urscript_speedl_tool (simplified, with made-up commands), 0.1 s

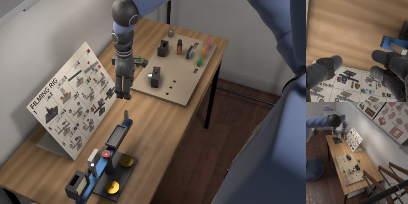R -100 937 938, 0 100 -1, -22 -1 -98, 47, tips 0 -36 176, 15 34 178, -15 34 178. Base. Camera 1156, 0 73 68, 100 0 0

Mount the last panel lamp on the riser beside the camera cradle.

speedl(in_tool([-0.002, -0.186, 0.022, 0.04, -0.01, 0.69]), a=5)
rq_move(176)
set_thumb([0.000, 0.000, 0.000])
set_index([0.000, 0.000, 0.000])
set_middle([0.000, 0.000, 0.000])
set_base([0.000, 0.000, 0.00])
